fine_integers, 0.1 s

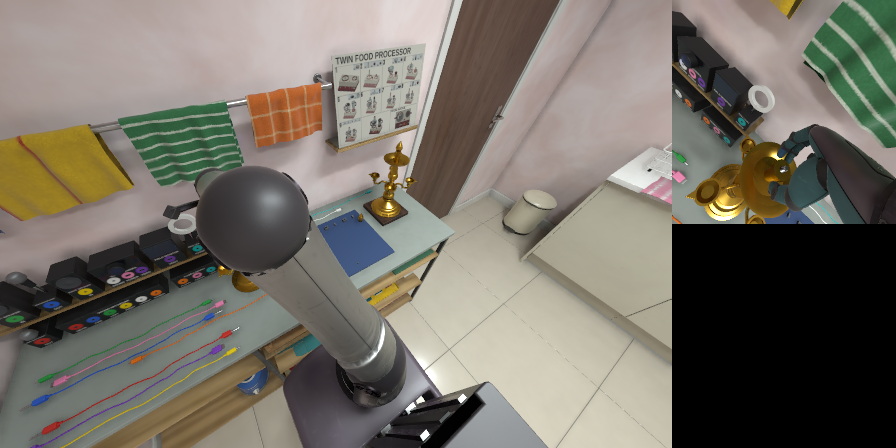R 596 172 1138, -1 0 -100, 98 18 -1, 34, tips 16 22 124, 24 72 125, 6 71 125, -10 40 66, -21 39 59. Base. Camera 10 114 1654, 58 -35 -74, -52 -86 0
59579,17191,113796,-20120,-24083,118,3441,1567,2180,12446,2354,7155,12524,633,7088,12526,-980,4007,6589,-2121,3913,5925,0,0,0

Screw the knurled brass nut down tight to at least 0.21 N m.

59592,17223,113820,-20007,-24209,67,3435,1556,2193,12446,2369,7170,12519,636,7094,12523,-983,4012,6546,-2163,3923,5888,-11,3,-2
